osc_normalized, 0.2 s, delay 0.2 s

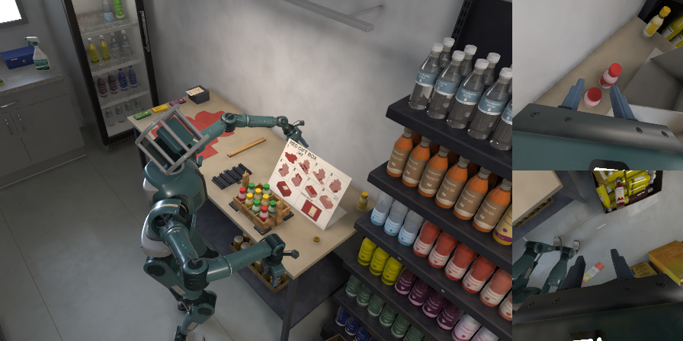R 440 -358 1023, 0 0 -100, 40 -92 0, 48. L 668 504 1005, 68 -23 -70, -33 -94 0, 47. Base. Camera 333 -1236 2331, 3 76 -65, 100 -1 3

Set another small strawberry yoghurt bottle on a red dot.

[0.000, 0.000, 0.000, 0.000, 0.000, 0.000, 0.14, 0.000, -0.004, -0.131, 0.000, 0.000, 0.000, 0.14, 0.000, 0.000, 0.000]
